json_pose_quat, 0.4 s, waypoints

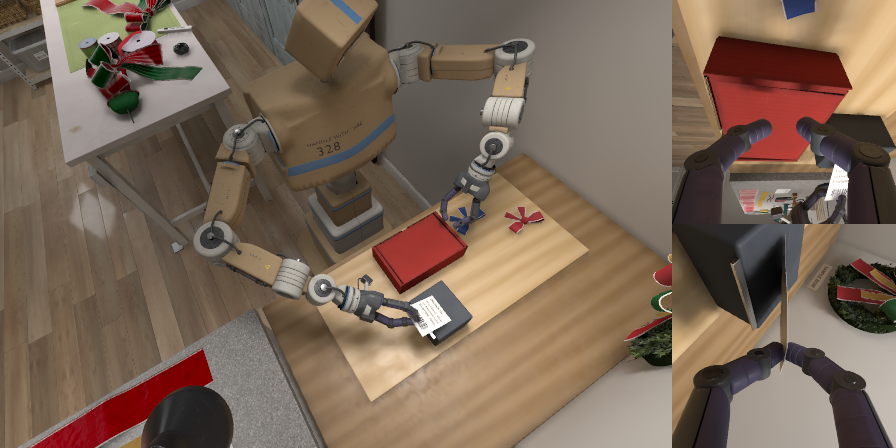R 628 -148 1022, 64 66 -38, 0 50 87, 0, tips 0 -7 145, 0 6 146. L 461 117 1004, 12 -49 -86, 98 19 3, 20, tips 0 19 146, 0 -18 146. Base. Camera 761 -332 1827, -49 18 -85, 51 85 -12
{"right": {"position": [0.628, -0.148, 1.022], "rotation": [0.295, 0.171, 0.814, 0.470], "gripper": 0.000, "thumb": [0.000, -0.007, 0.145], "index": [0.000, 0.006, 0.146]}, "left": {"position": [0.461, 0.117, 1.004], "rotation": [0.212, 0.615, 0.743, -0.156], "gripper": 0.020, "thumb": [0.000, 0.019, 0.146], "index": [0.000, -0.018, 0.146]}, "base": [0.000, 0.000, 0.000]}

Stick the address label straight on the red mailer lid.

{"right": {"position": [0.629, -0.152, 1.047], "rotation": [0.295, 0.171, 0.814, 0.471], "thumb": [0.000, -0.004, 0.144], "index": [0.000, 0.000, 0.143]}, "left": {"position": [0.461, 0.117, 1.005], "rotation": [0.213, 0.616, 0.742, -0.156], "gripper": 0.021}}
